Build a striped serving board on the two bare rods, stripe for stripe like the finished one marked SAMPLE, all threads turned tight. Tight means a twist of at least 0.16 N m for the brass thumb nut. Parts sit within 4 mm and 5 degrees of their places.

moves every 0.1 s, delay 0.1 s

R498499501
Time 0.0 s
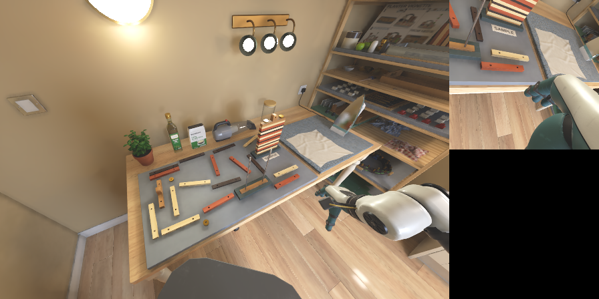C542 R582623310500600500521500598096t515488623i521606624m504606625r487607622l472604602e618590220 E512542

hold
Ri501500500r500489501l500498501
R499498500i502500500m501500500r500458494l502476507
Rm502500500r502436467l506446496
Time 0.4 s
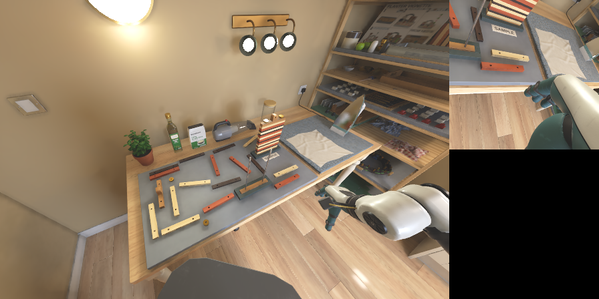C542 R582623310500600500521500598096t515488623i522605624m504606625r487591622l472598605e618590220 E512542

Rm502500500r503449447l507439468
Ri501500500r502476456l505460455
Rl501489465
Rl500501483
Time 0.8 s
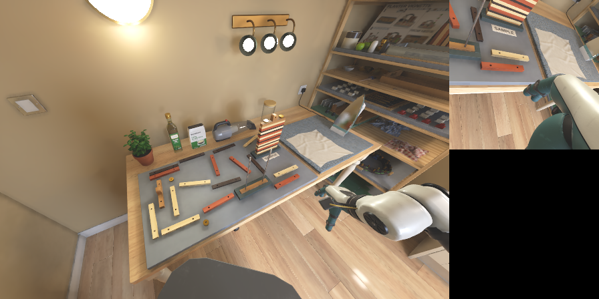C542 R582623310499600500521500598096t515488623i524605624m506606625r490539571l479538566e618590220 E512542

Rt500501500i500499500m500499500r500501495
R496498502500500502500t500512501i500485501m500488500l501500497
R491497502501501504500i500485501
R482495504502502510500t500514501i500487500m500488500
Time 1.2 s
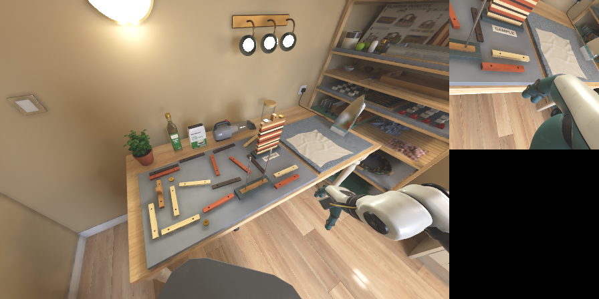C542 R581622310497600500521500598083t515497624i524593626m506597625r490540566l479539560e618590220 E512542

R472491506503503517500t500512500i500489500m500488500
R461485508504504526500t500513500i500488500m500488500
R453478509504506534500t500513500i500488500m500488500
R450472509504506538500t500512500i500489500m500488500
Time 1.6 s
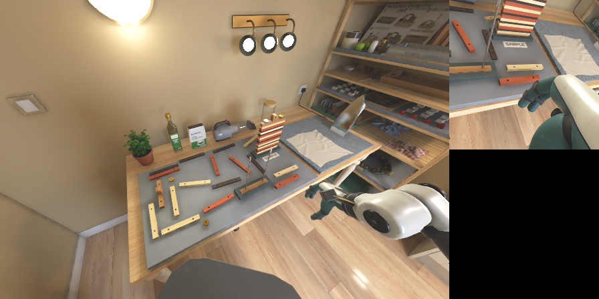C542 R567617313467594506526503597054t515512624i524579625m506583625r490540566l479539560e616595221 E512542

R455469509503506536500t500510500i500495500m500489500
R461467507501506535500t500502500i500496500m500495500
R465465506500505534500t500502500m500496500
R469463505499505534500t500502499i500497499m500498499l500500499
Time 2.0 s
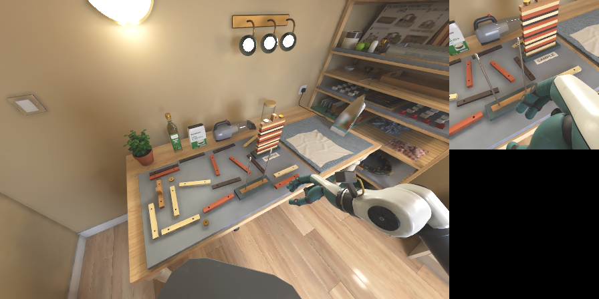C542 R550604316429569512530514594039t515519624i524572625m506573625r490540566l479539560e613600223 E512542

R471460505499504534500t501513498i499493499m500493498r500500498l500500498
R476458504497504534500t500505499i500497499m500497499r500500499l500500499
R480457504497503534500t501511498i500495499m500495499r500500498l500500498
R484457504496503534500t499494501i501504501m500504501r500500501l500500501
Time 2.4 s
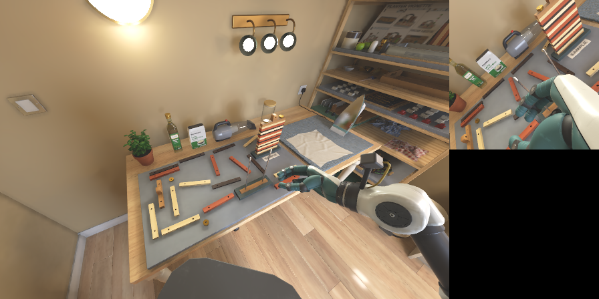C542 R540587317406532515525530592025t516528623i523567624m506568624r490540565l479539558e609605226 E512542

R488456503495502535500
R492456502494501535500
R496456502493501535500
R500457502492500535500
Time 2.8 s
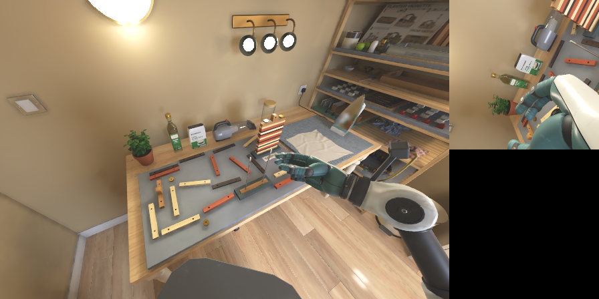C542 R537569318402487517509545589035t515522624i524571625m506572625r490540566l478539560e605609228 E512542

R504458502492499534500
R508459503492498534500
R511461503492497534500
R515463503491496535500
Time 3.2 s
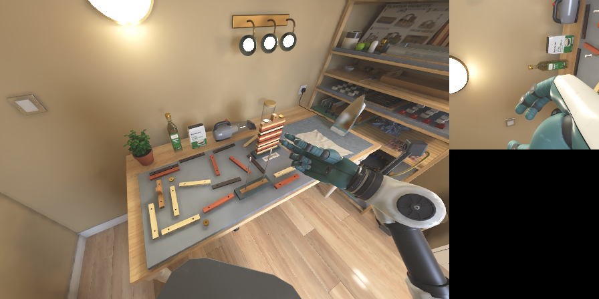C542 R541552319417448518484554583035t515522624i524571625m506572625r490540566l478539560e601614231 E512542

R518465504490495535500
R520468504490494534500
R522471505490494534500
R523476505491493532500
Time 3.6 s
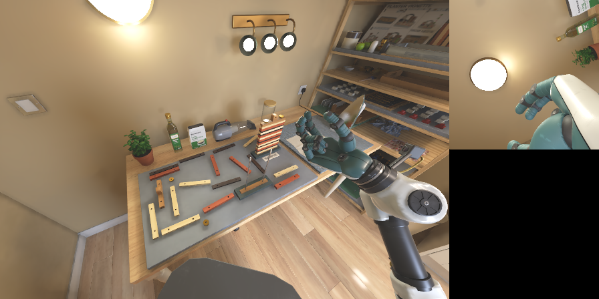C542 R550539321447419523454550573035t515522624i524571625m506572625r490540566l478539560e596618233 E512542

R522480505491493529500
R522483506492492529500
R524485507491491530500
R525487508491490531500
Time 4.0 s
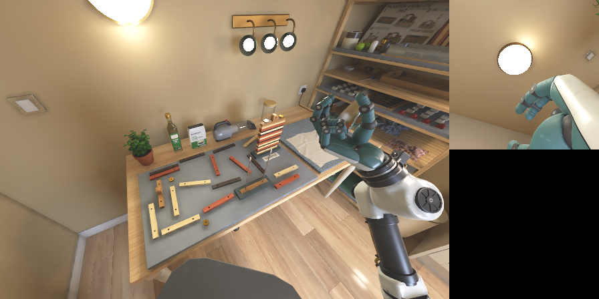C542 R561532323479407529430535562035t515522624i524571625m506572625r490540566l478539560e591621236 E512542

R524490508491491528500
R518494507493493522500
R512496505496495515500
R505498503498497509500
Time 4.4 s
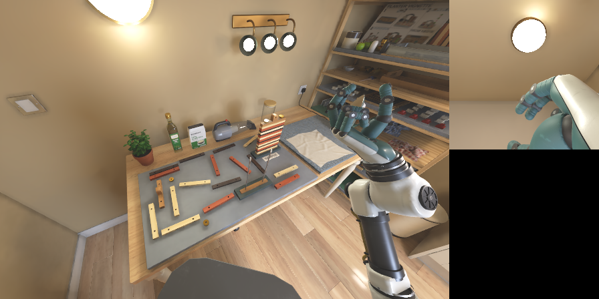C542 R571529326505407538416516551035t515522624i524571625m506572625r490540566l478539560e588623238 E512542

R501498501
hold
hold
hold
hold
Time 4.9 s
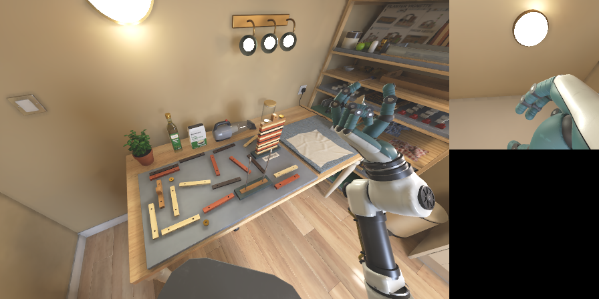C542 R571529326508408538414514550035t515522624i524571625m506572625r490540566l478539560e587623238 E512542

hold
R496497500
hold
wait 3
R500499501499499501500
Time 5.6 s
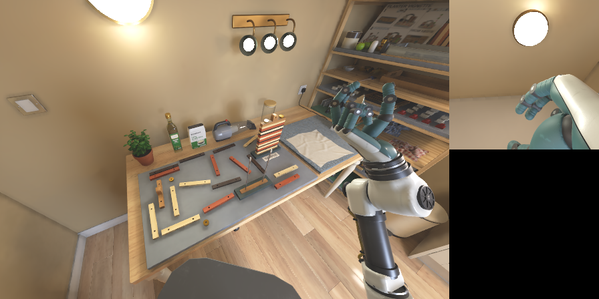C542 R571529326508408538415514550035t515522624i524571625m506572625r490540566l478539560e587623239 E512542

R503501503497499505500
R509504506495499510500
R515508509492498515500
R520513512490497519500
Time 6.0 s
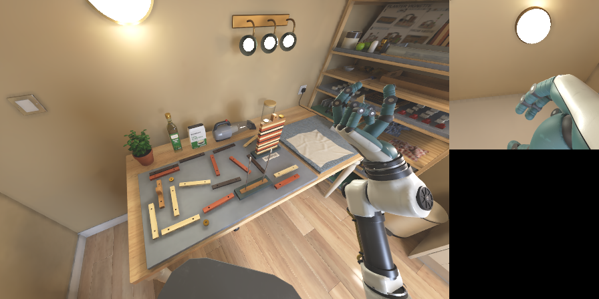C542 R575531328517412544412507548035t515522624i524571625m506572625r490540566l478539560e586624238 E512542

R525519514487496524500
R529526516485496529500
R531535518482496534500
R532546519480496538500
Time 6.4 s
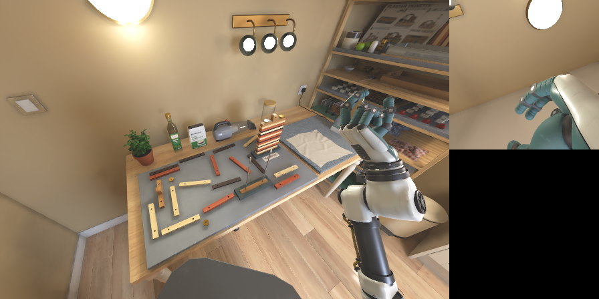C542 R588542335543433561412483544035t515522624i524571625m506572625r490540566l478539560e584626234 E512542

R531556519478496542500
R529565518477496545500
R525574515476497547500
R518580511475498548500
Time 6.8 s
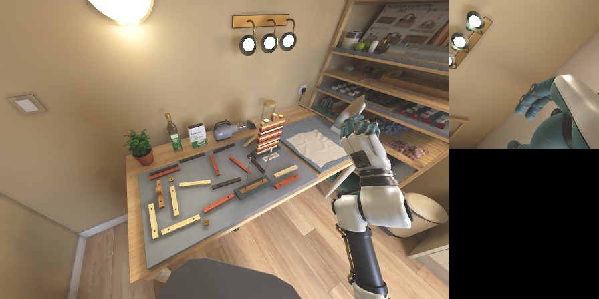C542 R601568342563486577429450549035t515522624i524571625m506572625r490540566l478539560e579629228 E512542

R510582507475499547500
R504580503474501545500
R500573499475502541500
R497563497475503537500
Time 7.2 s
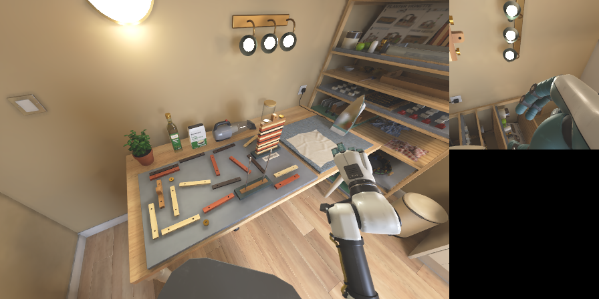C542 R603602344552548571465437569035t515522624i524571625m506572625r490540566l478539560e575631225 E512542

R495552495476503532500
R493540495476503527500
R493531494477503522500
R493524493478502519500
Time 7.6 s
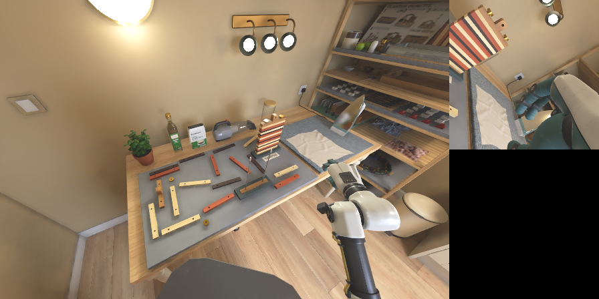C542 R601621341529583548490453588035t515522624i524571625m506572625r490540566l478539560e577630228 E512542

R493517492480501516500
R493512491481501513500
R494509490482501511500
R494506489483500510500
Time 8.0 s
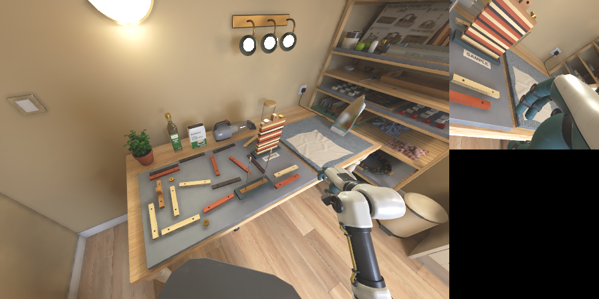C542 R598628336513596525498475597035t515522624i524571625m506572625r490540566l478539560e581628234 E512542

R494503489485500509500
R494502489487500507500
R495501490489500505500
R496500492491500504500
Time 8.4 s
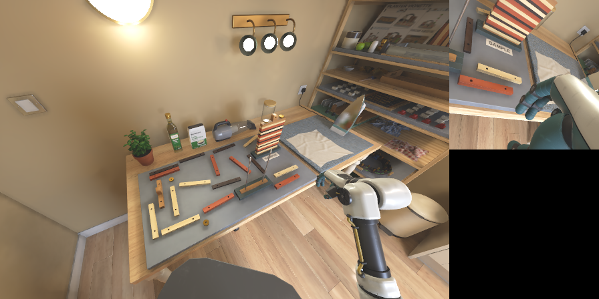C542 R596630331503600507500493600035t515522624i524571625m506572625r490540566l478539560e584625238 E512542

R496498494493500503500
R497498496
R498498498498499501500
hold
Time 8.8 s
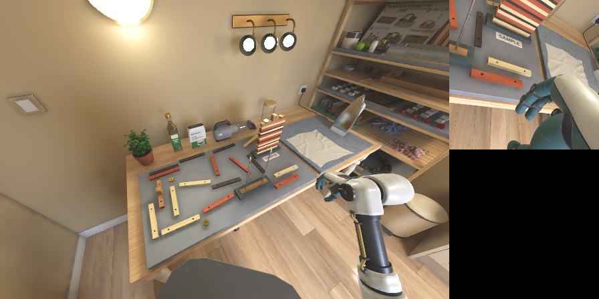C542 R595630329500600500500500600035t515522624i524571625m506572625r490540566l478539560e585624239 E512542

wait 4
R499499500
hold
hold
hold
R499499500
R499505500e502505499
R499514500e503514499
